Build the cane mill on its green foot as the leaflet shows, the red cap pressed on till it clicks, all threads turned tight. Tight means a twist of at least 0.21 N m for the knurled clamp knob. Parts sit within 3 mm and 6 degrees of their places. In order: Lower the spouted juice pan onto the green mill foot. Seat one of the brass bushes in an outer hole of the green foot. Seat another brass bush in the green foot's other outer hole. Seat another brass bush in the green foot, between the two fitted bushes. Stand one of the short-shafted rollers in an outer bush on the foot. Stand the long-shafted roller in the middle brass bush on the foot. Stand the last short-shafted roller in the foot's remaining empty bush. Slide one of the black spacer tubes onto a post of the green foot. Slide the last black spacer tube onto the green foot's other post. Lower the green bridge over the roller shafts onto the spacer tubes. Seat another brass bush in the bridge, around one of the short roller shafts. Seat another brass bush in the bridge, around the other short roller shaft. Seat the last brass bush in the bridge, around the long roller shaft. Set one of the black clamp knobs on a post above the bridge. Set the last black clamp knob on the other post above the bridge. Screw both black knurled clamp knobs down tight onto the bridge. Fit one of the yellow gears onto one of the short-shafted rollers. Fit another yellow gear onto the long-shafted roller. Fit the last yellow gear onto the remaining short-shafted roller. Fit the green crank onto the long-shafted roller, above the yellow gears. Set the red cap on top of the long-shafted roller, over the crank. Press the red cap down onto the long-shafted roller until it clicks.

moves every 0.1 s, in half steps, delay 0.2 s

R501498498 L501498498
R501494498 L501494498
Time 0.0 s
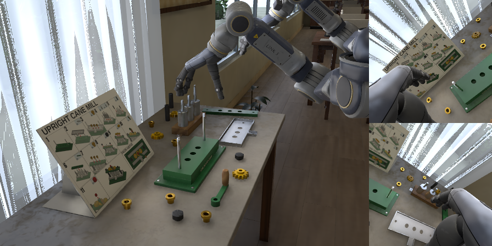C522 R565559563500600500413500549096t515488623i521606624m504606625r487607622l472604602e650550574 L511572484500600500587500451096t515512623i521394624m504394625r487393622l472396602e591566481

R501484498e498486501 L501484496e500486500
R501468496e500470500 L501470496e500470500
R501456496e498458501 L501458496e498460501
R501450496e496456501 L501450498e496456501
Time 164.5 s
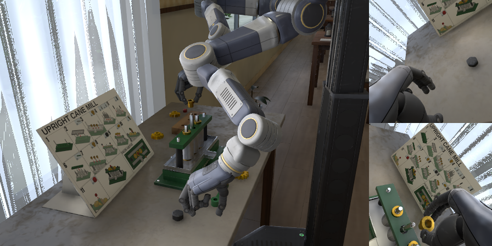C522 R503592532500600500402500481022t515529624i524566625m506565625r490542556l478542551e522518613 L510622417501600500599499484045t514483624i524423625m506423625r490459566l479461560e511549475

R507516486497500505500t501517495i498490497r500501500
R506518490
R503516497
R502516501
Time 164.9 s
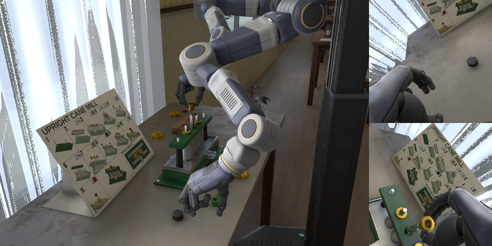C522 R504595530498600499402498481022t515529624i524565625m506565625r490543556l478542551e522520610 L510622417501600500599499484045t514483624i524423625m506423625r490459566l479461560e511549475

R502518501
R502518501
R502512501
hold
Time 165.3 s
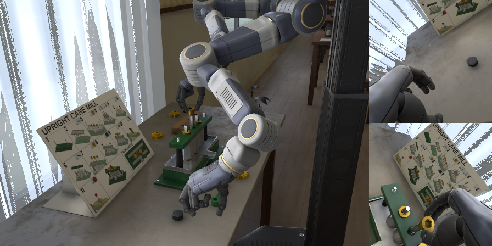C522 R504599529498600499402498481022t515529624i524565625m506565625r490543556l478542551e521524609 L510622417501600500599499484045t514483624i524423625m506423625r490459566l479461560e511549475

hold
hold
R505520503e499506496
R505540503e499518490
R504542501
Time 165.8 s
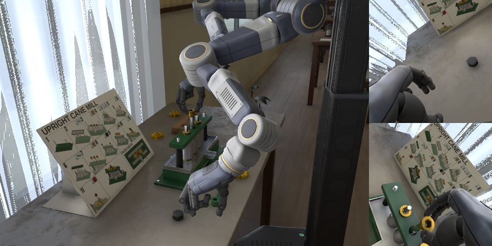C522 R504600529498600499402498481022t515529624i524565625m506565625r490543556l478542551e521524609 L510622417501600500599499484045t514483624i524423625m506423625r490459566l479461560e511549475

R504536501
R505528503
R505522503t501513497i499492498m500493498
R505518503t500504499i500497499m500498499
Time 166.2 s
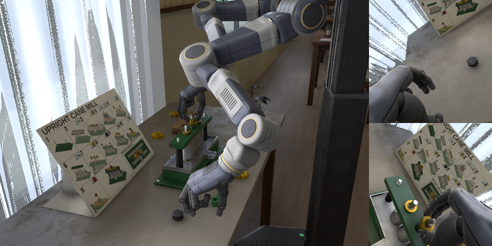C522 R504609529498600499402498481022t515529624i524565625m506565625r490543556l478542551e521529608 L510622417501600500599499484045t514483624i524423625m506423625r490459566l479461560e511549475

R502516501t500499500i500501500m500501500
R502510501t500498500i500502500m500502500
Rt500497500i500503500m500503500
Rt500496500i500504500m500504500
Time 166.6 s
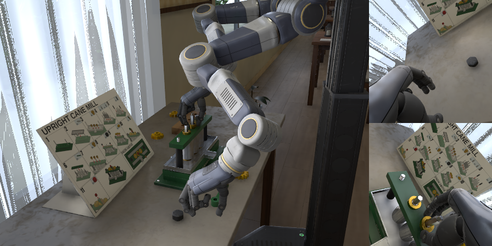C522 R504613529498600499402497481024t515528624i524566625m506566625r490543556l478542551e522532607 L510622417501600500599499484045t514483624i524423625m506423625r490459566l479461560e511549475

Rt500494500i499505500m500505500r500499502l500498504
Rt500494500i499503500r500498506l500499503
Rt501494500m500502500r500499504l501498506
R501500502r500499503
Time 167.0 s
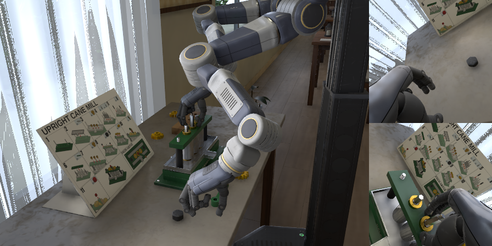C522 R504614529498600499402498481031t515524624i524571625m506571626r490543557l478541551e522532607 L510622417501600500599499484045t514483624i524423625m506423625r490459566l479461560e511549475

Rt500500501r500498504l500500503
Rl500500502
Rl500500502
Rt500502500r500500502
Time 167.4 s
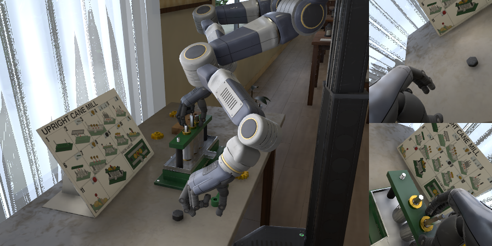C522 R504614529498600499402498481038t515519624i523572625m506573626r490540563l478540557e522532607 L510622417501600500599499484045t514483624i524423625m506423625r490459566l479461560e511549475

hold
R501486502r500501501l500500501e498486499
R501458502t500502500e496468501
R509430504t500496500i500505500m500504500e497456513
R520412507e500452516
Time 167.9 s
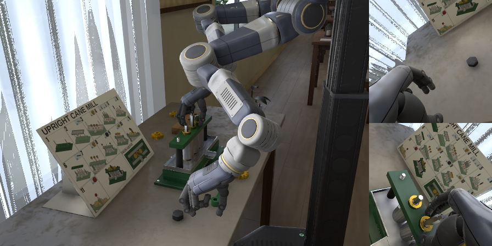C522 R504611530498600499402498481036t515521625i523572625m506573626r490540566l478539559e521529607 L510622417501600500599499484045t514483624i524423625m506423625r490459566l479461560e511549476

R545428515e502460514
R578470523502502499500e499484504
R592518528501504498500e498518494
R585554523e498544486
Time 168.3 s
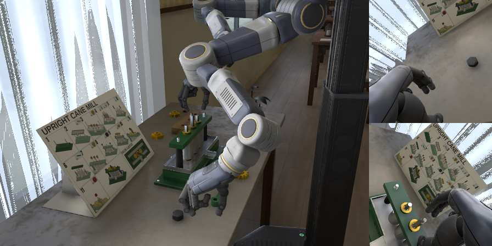C522 R511596532497600499402497481044t515517625i523577625m506577626r490540566l478539559e521522610 L510622417501600500599499484045t514483624i524423625m506423625r490459566l479461560e511549475

R573578520e501562481
R567588520501502498500e504566476
R561590519e509568477
R556592518500502500500e513570478
